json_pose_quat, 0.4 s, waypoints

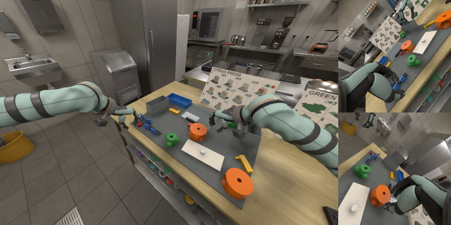R 500 -178 199, 12 3 -99, 86 50 12, 24, tips 13 21 105, 18 57 105, 4 58 105. L 499 182 199, 0 0 -100, -71 71 0, 24, tips 13 -21 104, 18 -58 105, 4 -57 106. Base. Camera 165 6 547, 77 3 -63, 3 -100 0
{"right": {"position": [0.500, -0.178, 0.199], "rotation": [0.046, 0.499, 0.864, 0.043], "gripper": 0.024, "thumb": [0.013, 0.021, 0.105], "index": [0.018, 0.057, 0.105], "middle": [0.004, 0.058, 0.105]}, "left": {"position": [0.499, 0.182, 0.199], "rotation": [0.002, 0.383, -0.924, 0.002], "gripper": 0.024, "thumb": [0.013, -0.021, 0.104], "index": [0.018, -0.058, 0.105], "middle": [0.004, -0.057, 0.106]}, "base": [0.000, 0.000, 0.000]}

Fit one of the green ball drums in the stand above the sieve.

{"right": {"position": [0.495, -0.180, 0.201], "rotation": [0.048, 0.499, 0.864, 0.046], "gripper": 0.025, "thumb": [0.014, 0.021, 0.105], "index": [0.018, 0.058, 0.105]}, "left": {"position": [0.495, 0.179, 0.201], "rotation": [-0.001, 0.384, -0.923, 0.002], "gripper": 0.025, "thumb": [0.013, -0.020, 0.104]}, "base": [-0.001, 0.000, 0.000]}
